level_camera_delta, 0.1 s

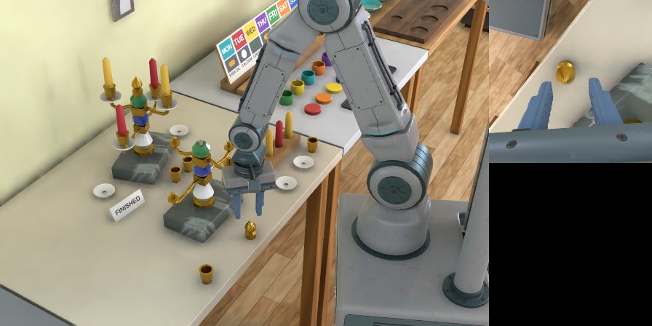R 3 1068 1241, -1 100 2, -97 0 -22, 39. Base. Camera 1153, 0 60 80, 100 1 0

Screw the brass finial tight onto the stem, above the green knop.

R505509506498496499500
